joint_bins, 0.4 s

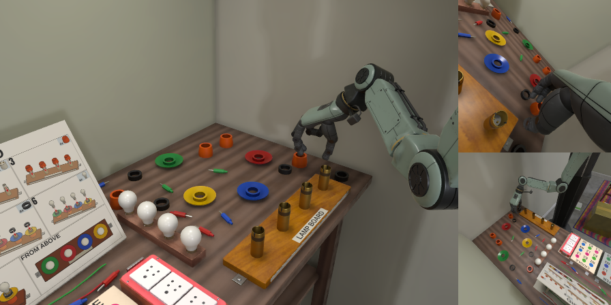R joints 68 13 94 27 -79 -56, 376 -463 943, -2 -12 -99, 98 -21 0, 51, tips 19 22 149, 31 91 150, 8 91 150, -13 49 79. Torso joints 787. Base. Camera 304 496 1447, 28 -83 -48, -94 -33 1

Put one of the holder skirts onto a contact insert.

125 165 59 129 155 149 127 128 128 128 128 128 128 128 128 128 128 128 128 128 128 128 128
